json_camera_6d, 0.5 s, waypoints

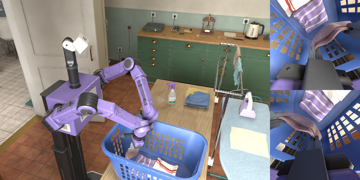R -14 352 1349, -25 73 64, 32 68 -66, 5. L 36 294 1442, -27 77 58, -90 0 -43, 5. Base. Camera 2032, -1 -85 -53
{"right": {"position": [-0.014, 0.352, 1.349], "rotation": [0.916, -0.038, 0.400, 0.317, 0.682, -0.659], "gripper": 0.005}, "left": {"position": [0.036, 0.294, 1.442], "rotation": [0.329, 0.643, -0.692, -0.905, 0.004, -0.426], "gripper": 0.005}, "base": [0.000, 0.000, 0.000]}

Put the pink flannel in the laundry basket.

{"right": {"position": [0.010, 0.458, 1.403], "rotation": [0.886, 0.040, 0.462, 0.278, 0.751, -0.599], "gripper": 0.000}, "left": {"position": [0.061, 0.400, 1.496], "rotation": [0.297, 0.721, -0.626, -0.867, -0.071, -0.493], "gripper": 0.000}, "base": [0.000, 0.000, 0.000]}
